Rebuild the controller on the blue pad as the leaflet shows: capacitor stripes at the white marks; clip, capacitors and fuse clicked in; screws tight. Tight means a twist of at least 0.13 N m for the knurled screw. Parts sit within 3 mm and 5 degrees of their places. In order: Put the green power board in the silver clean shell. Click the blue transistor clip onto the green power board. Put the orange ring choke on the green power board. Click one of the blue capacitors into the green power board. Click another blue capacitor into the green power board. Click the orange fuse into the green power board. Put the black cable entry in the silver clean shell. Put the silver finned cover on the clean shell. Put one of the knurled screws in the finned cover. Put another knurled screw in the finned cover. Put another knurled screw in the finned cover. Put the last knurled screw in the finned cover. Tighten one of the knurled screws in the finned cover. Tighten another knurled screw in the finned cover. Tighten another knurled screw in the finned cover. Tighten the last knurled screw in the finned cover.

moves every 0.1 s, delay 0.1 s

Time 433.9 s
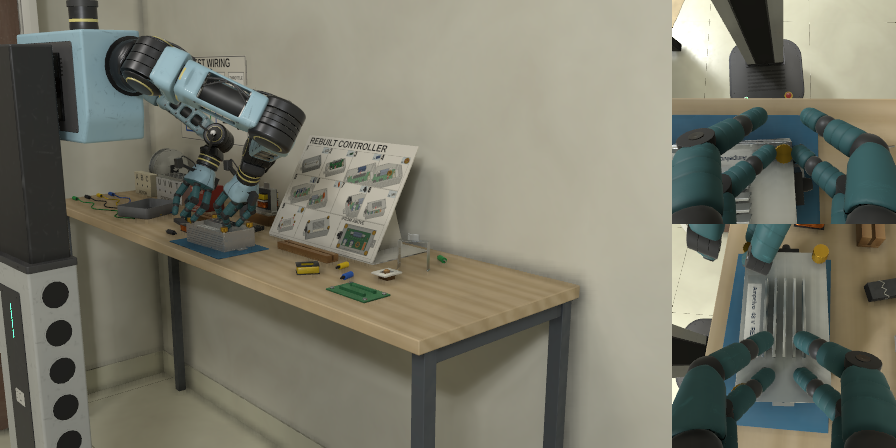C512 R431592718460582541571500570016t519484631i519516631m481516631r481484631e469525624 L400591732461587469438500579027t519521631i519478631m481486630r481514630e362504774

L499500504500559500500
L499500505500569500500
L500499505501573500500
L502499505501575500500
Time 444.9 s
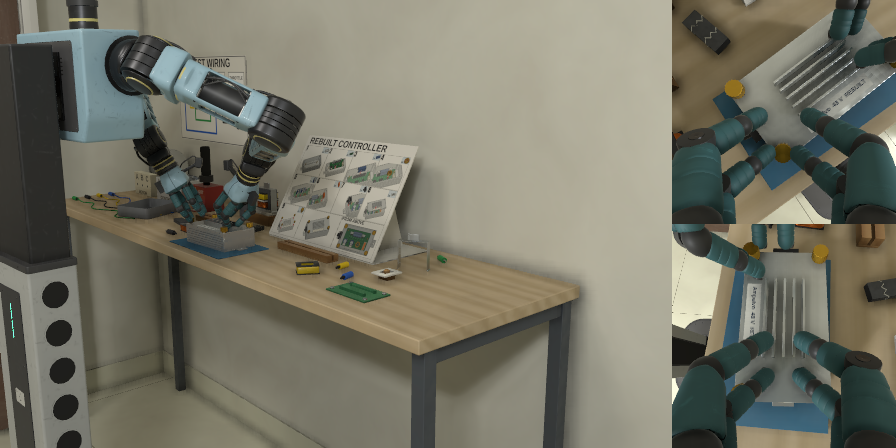C512 R431592718460582541571500570016t519484631i519516631m481515631r481483631e469525624 L406592734548588500497501400026t519521631i519479631m481485630r481513629e345495782

L498499497498542499500e505475497
L498500498498538500500e515475494
L498500499499535500500e515482494
L499500499500532500500e509491497
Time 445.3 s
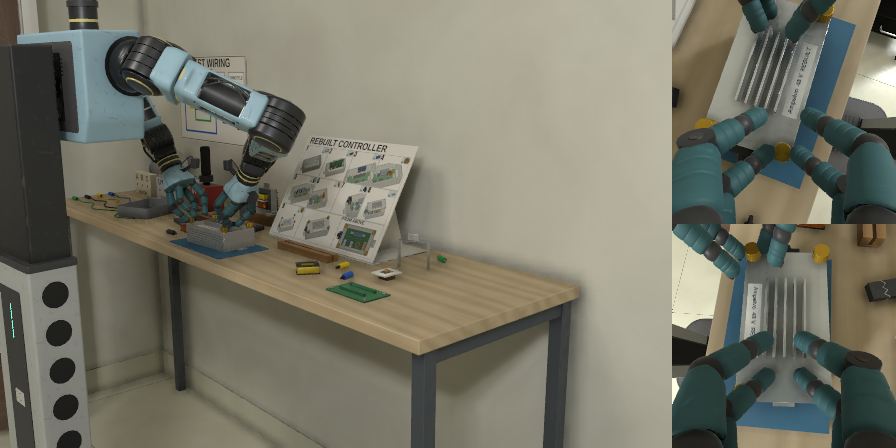C512 R431592718460582541571500570016t519484631i519516631m481516631r481484631e469525624 L405592732541587473445500417026t519521631i519479631m481485630r481513629e343489782

L500500499500530500500e495509503
L499500499499529500500e485526506
L498499498498530500500e478537508
L498499498498532500500e479543505
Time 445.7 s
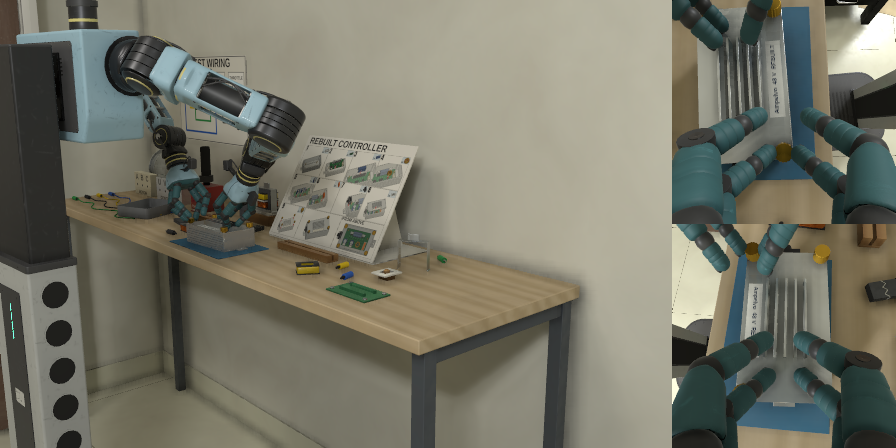C512 R431592718460582541571500570016t519484631i519516631m481517631r481485631e469525624 L405592731531588463421501438026t519521631i519479631m481486630r481514629e343490782

Rr500495502 L498499499498532500500e486539502
L498499499499523500500
hold
hold
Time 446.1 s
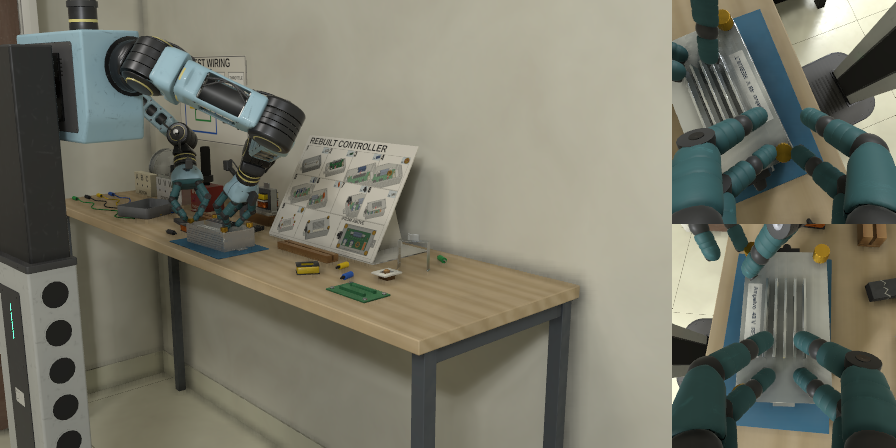C512 R431592718460582541571500570016t519484631i519516631m481516631r481484631e469525624 L404591731514587452404500473026t519521631i519479631m481486630r481514629e338502783

Rm500500501
hold
Lm500512495r500488495
Rm500500501 Lm500491499r500509499
Lm500492498r500508498
Rr500496503
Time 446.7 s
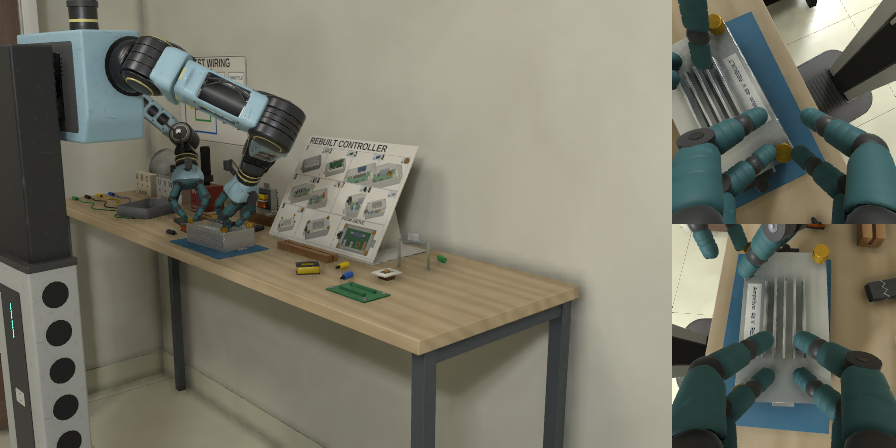C512 R431592718460582541571500570016t519484631i519516631m481516631r481484631e469525624 L403591731512587452403500476026t519521631i519479631m481485629r481515629e338502783

Lm500493500r500507500
Lm500497502r500503503
Lm500499503r500501503
Lr500499503
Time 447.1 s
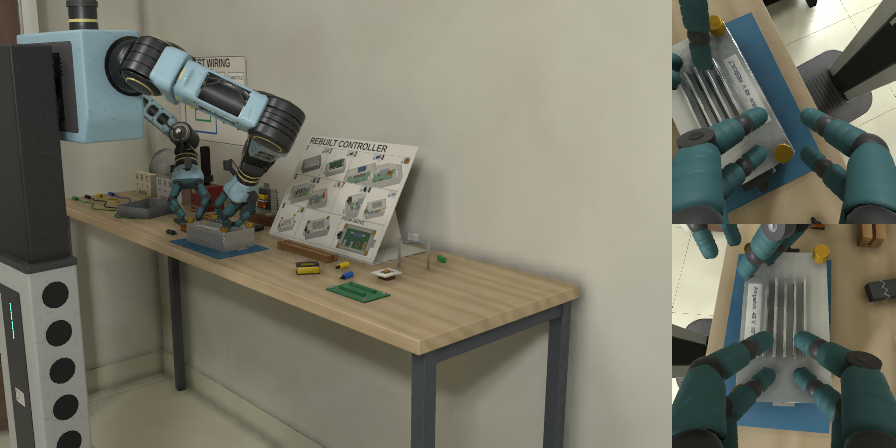C512 R431592718460582541571500570016t519484631i519516631m481516631r481484631e469525624 L403591730512587452403500476026t519521631i519479631m481477628r481523627e338502783

Rr500495502
hold
Lm500501500
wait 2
L501500501500489500500
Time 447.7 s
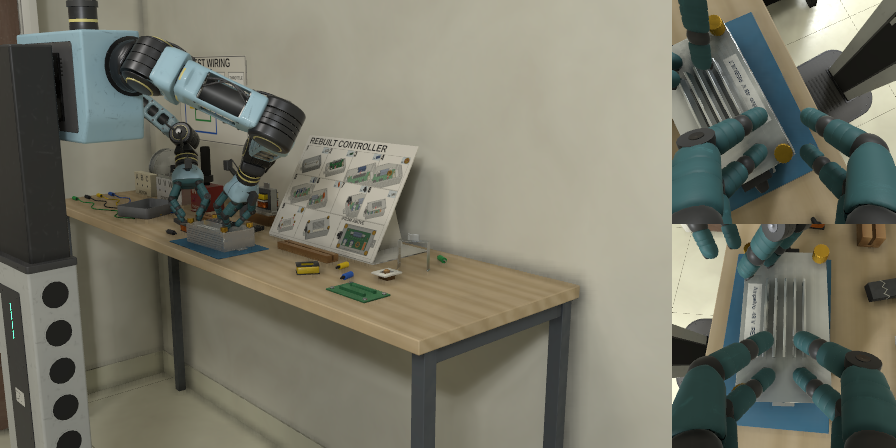C512 R431592718460582541571500570016t519484631i519516631m481516631r481484631e469525624 L403591730512587452403500476026t519521631i519479631m481477631r481523631e338502783

L502500501500475500500e487498502
L502499501500459501500e474504503
L502498501500447500500e465516501
Rm500501500 L502498502500439500500
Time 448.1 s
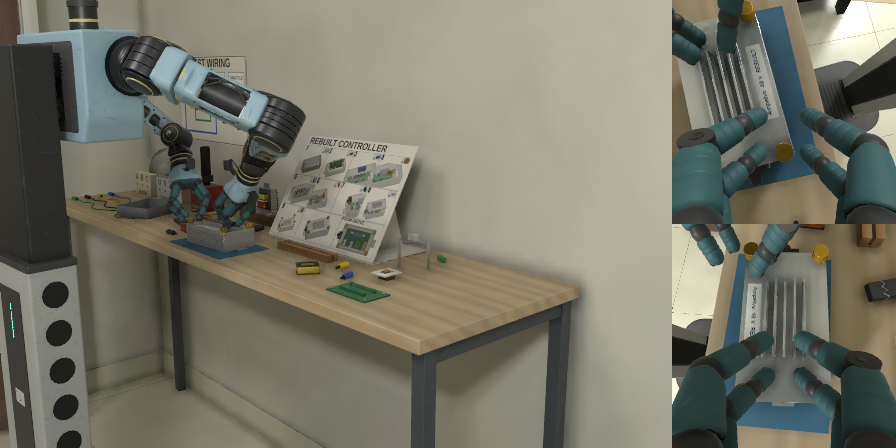C512 R431592718460582541571500570016t519484631i519516631m481516631r481484631e469525624 L404592731525587458414500448026t519521631i519479631m481477631r481523631e334502783

L503498503500435499500
L504498504500431498500
Rr500495502 L504498506501427497500
L503498507501425497500
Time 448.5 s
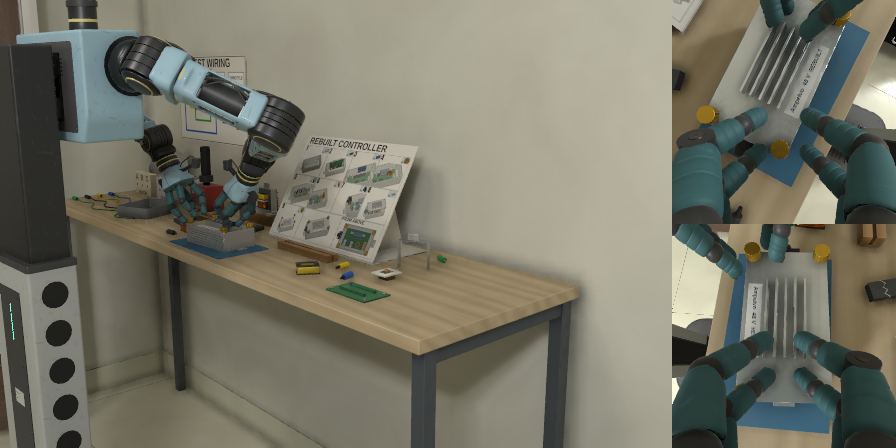C512 R431592718460582541571500570016t519484631i519516631m481516631r481484631e469525624 L405592732545588486471499404026t519521631i519479631m481477631r481523631e324512782

L502497507501423497500
L500498506501423498500e537549475
L498499505502423499500e553537475
Rr500494502 L496500503502424500500e566518478
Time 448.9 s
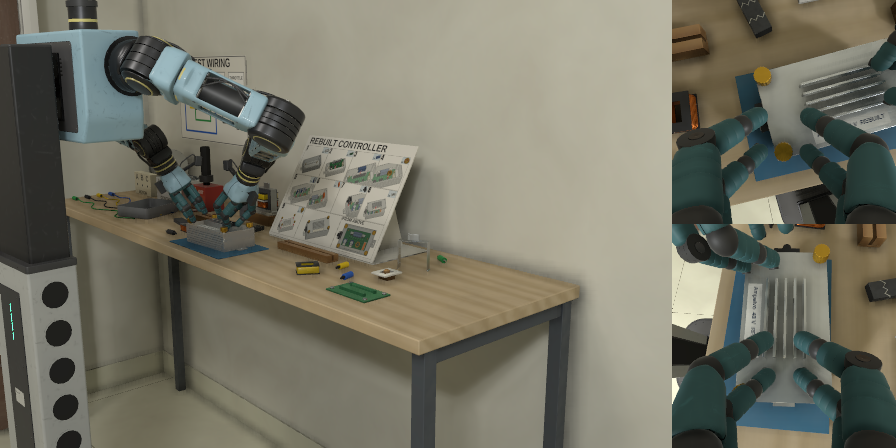C512 R431592718460582541571500570016t519484631i519516631m481516631r481484631e469525624 L405591736541588526554499416026t519521631i519479631m481477631r481523631e329528776

L495499502502424500500e572500480
L494499501502424501500e570487482
Rm500500501 L494498500502425501500e562479483
L494498499502425502500e553473486
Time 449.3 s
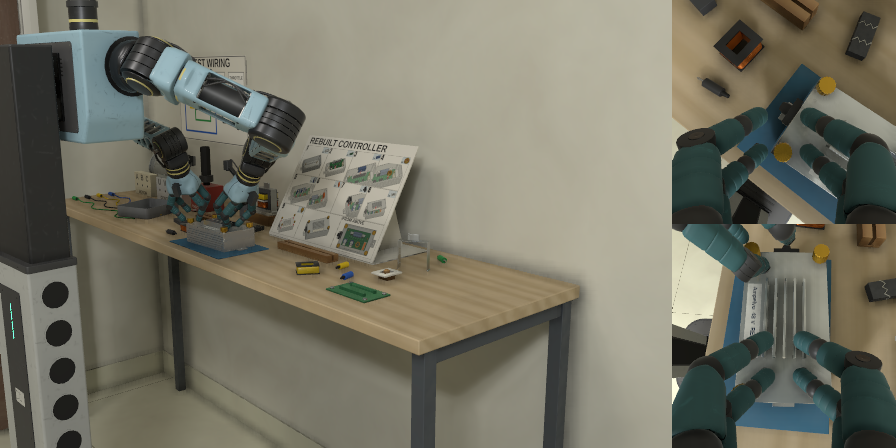C512 R431592718460582541571500570016t519484631i519516631m481516631r481484631e469526624 L404591737512587547597499477026t519521631i519479631m481477631r481523631e350531770

L494497498501425502500e544468489
L494498497501424502500e535463494
L496497496500424501500e522469498
Rm500501501 L497498495500424501500e505484503
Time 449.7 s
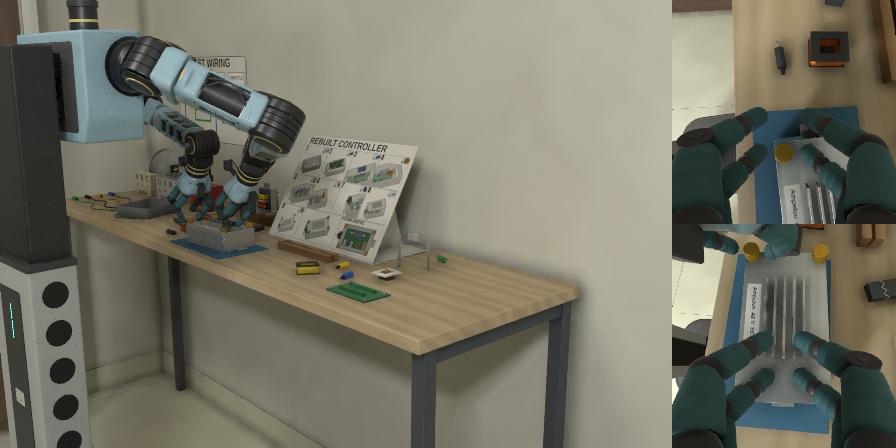C512 R431592718460582541571500570016t519484631i519516631m481516631r481483631e469525624 L401591737472587541581499558026t519521631i519479631m481477631r481523631e365521766

L498498494499424501500e491499507
Rr500496503 L499499494499424501500
L500500494499424500500
L501501495499431500500
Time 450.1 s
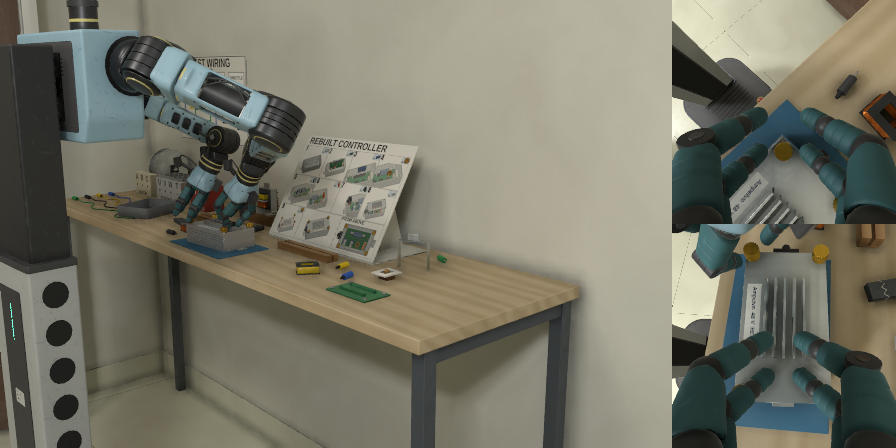C512 R431592718460582541571500570016t519484631i519516631m481516631r481484631e469525624 L399591734451587500497499600026t519521631i519479631m481477631r481523631e364518768

Rm500501501 L501501496499443501500
L501501498498460501500
L501501498498477500500
L500500499499490500500
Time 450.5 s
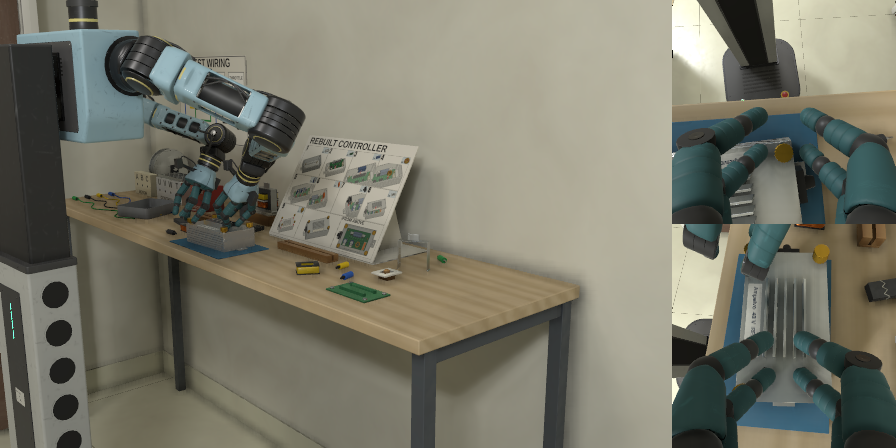C512 R431592718460582541571500570016t519484631i519516631m481516631r481484631e469525624 L400591732459587472443499582026t519521631i519479631m481477631r481523631e354521773

L500500499
hold
Rr500494502
Lm500509500r500491500
Lm500517494r500483494
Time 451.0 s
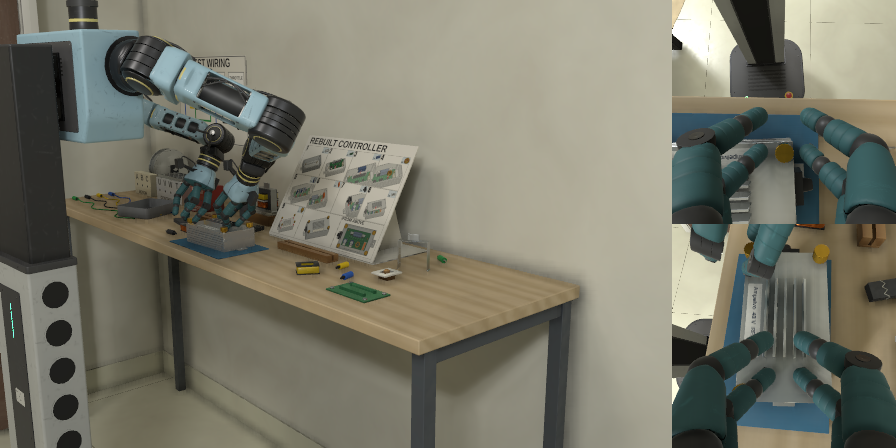C512 R431592718460582541571500570016t519484631i519516631m481516631r481484631e469525624 L400592732461587468436500577026t519521631i519479631m481477631r481523631e352522773

Lm500517494r500483494
Lm500517493r500483493
Lm500517493r500483493
Rr500495502
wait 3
Rm500502500
hold
hold
L499500501500512500500
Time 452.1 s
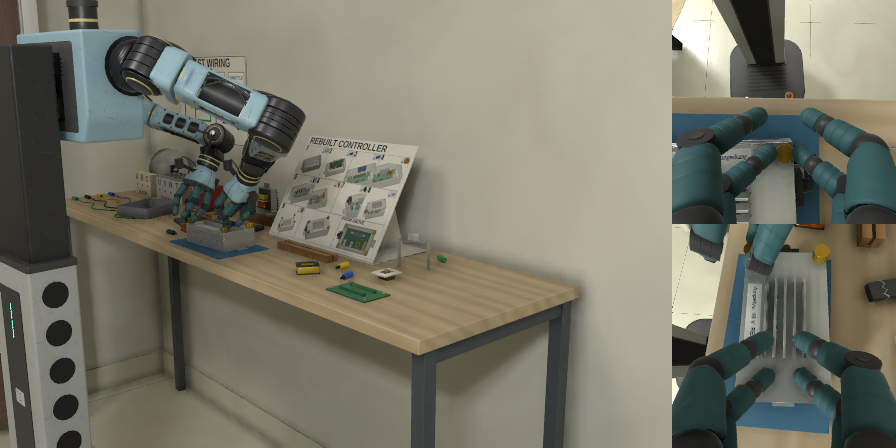C512 R431592718460582541571500570016t519484631i519516631m481516631r481484631e469525624 L400592732461586468436500577026t519521631i519479631m481486629r481515630e352522773

Rm500501501 L499500502500526500500
L499500503500545500500
L499500505500559500500
L499500505500569500500
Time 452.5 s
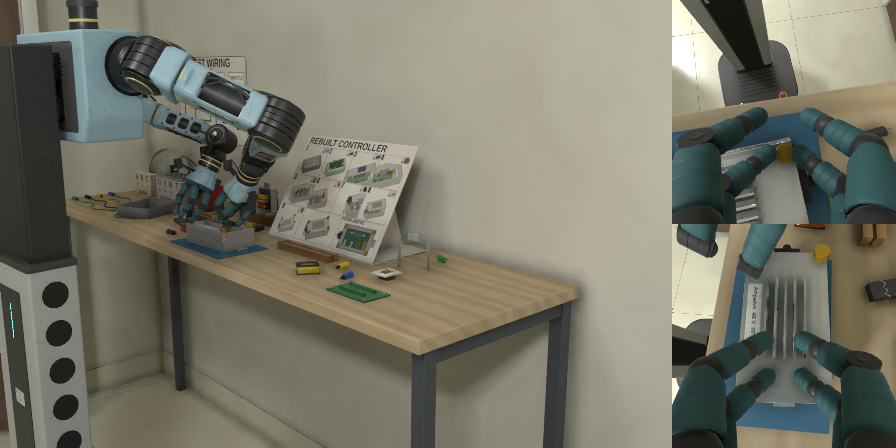C512 R431592718460582541571500570016t519484631i519516631m481516631r481484631e469525624 L400592732455587478456500590026t519521631i519479631m481486629r481515630e357521772

L500500506500573500500
Rr500494503 L502500506501575500500
L503499506501575500500
L504499505501575500500
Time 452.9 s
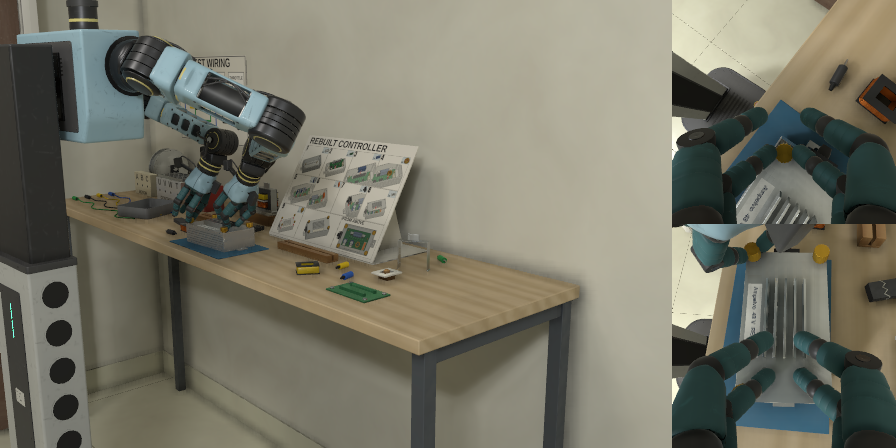C512 R431592718460582541571500570016t519484631i519516631m481516631r481484631e469525624 L399592735453587517535500594026t519521631i519479631m481486629r481515630e366518767

L505500504500575501500
Rm500501502 L505500503500575501500
L506500502500575500500e500471507
L506500500500575500500e497466509
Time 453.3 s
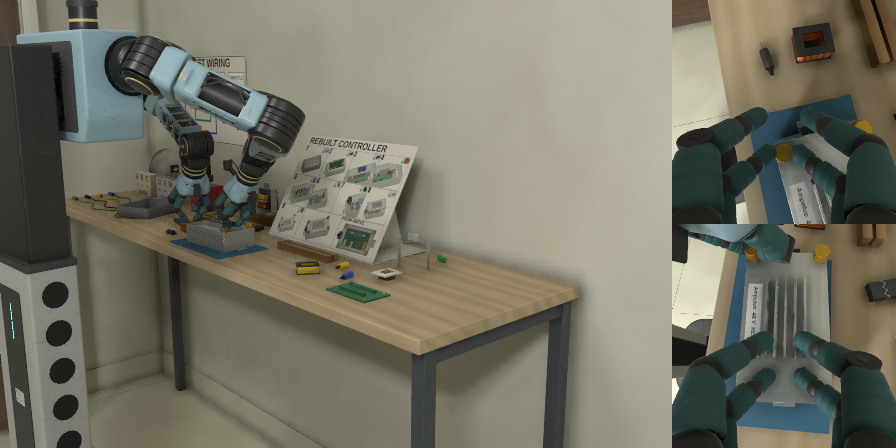C512 R431592718460582541571500570016t519484631i519516631m481516631r481484631e469525624 L402592737483587547594500534026t519521631i519479631m481486630r481514630e370511766

Rm500501501 L506500499500575500500
L505500498500574501500
L504500497500574501500
L503500496500574501500e459476526
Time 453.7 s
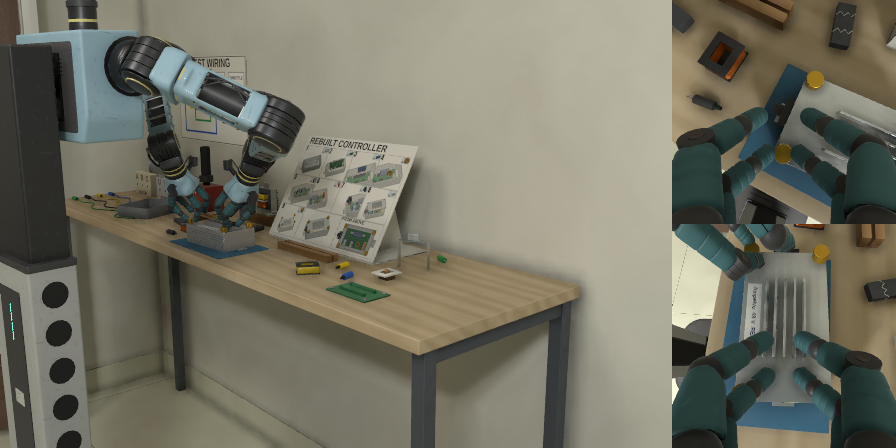C512 R431592718460582541571500570016t519484631i519516631m481516631r481484631e469525624 L405592737525587544587500450026t519521631i519479631m481485630r481514630e367499770

L502500495499574500500e439492532
Rr500494502 L500500495499574500500e430500531
Rm500502501 L499500495499573499500e438497523
L499500496499563499500e461491512
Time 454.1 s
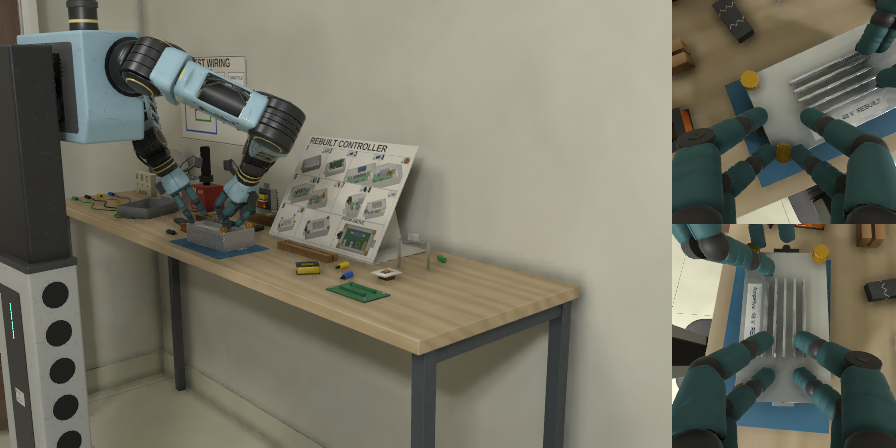C512 R431592718460582541571500570016t519484631i519516631m481516631r481484631e469526624 L406592735547587510519501402026t519521631i519479631m481485630r481514630e352494779

L499500496499551499500e486484503
L499500497498542499500e504479497
Rm500503501 L499500498499538500500e508483496
L499500499499535500500e509488496
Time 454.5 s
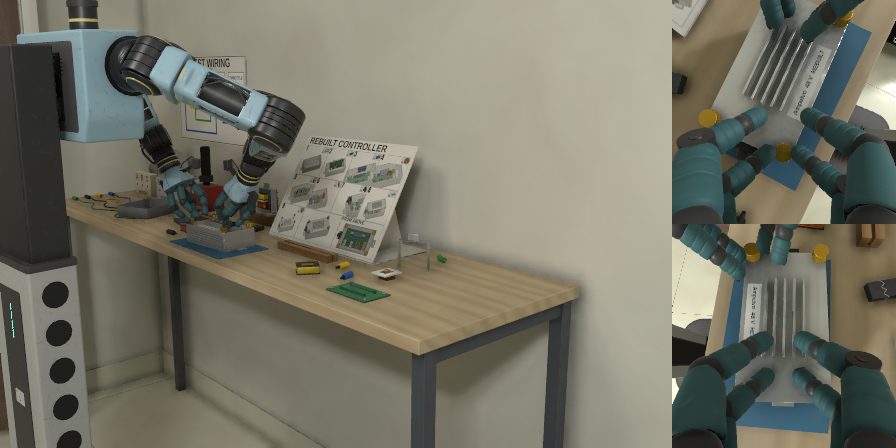C512 R431592718460582541571500570016t519484631i519516631m481515631r481484631e469525624 L406592732544587478455501411026t519521631i519479631m481485630r481514630e344489782

L499500499499532499500e507496497
L500500499499530499500e494511503
L500500499499529499500
Re499502500 L499500498499530500500e478537508
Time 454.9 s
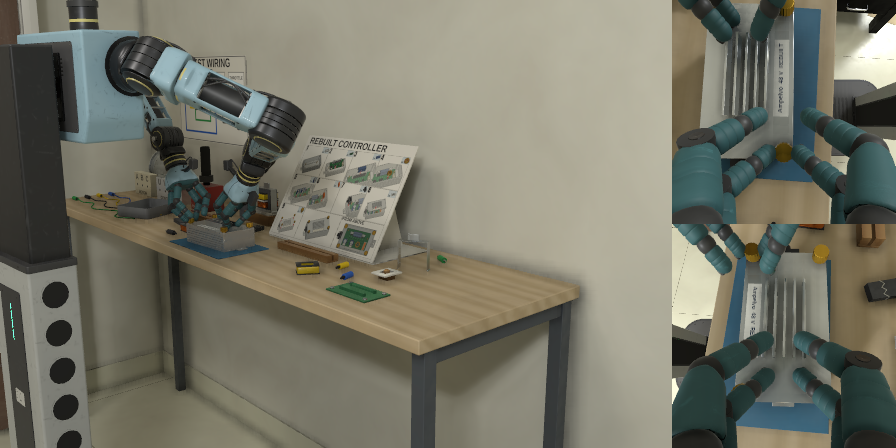C512 R431592718460582541571500570016t519484631i519516631m481516631r481484631e469525624 L405592732532587463424501434026t519521631i519479631m481486630r481514630e345487781

L498500498498532500500e481542505
L498500498499532500500e486541502
Rm500503501 L498500499499524500500
hold
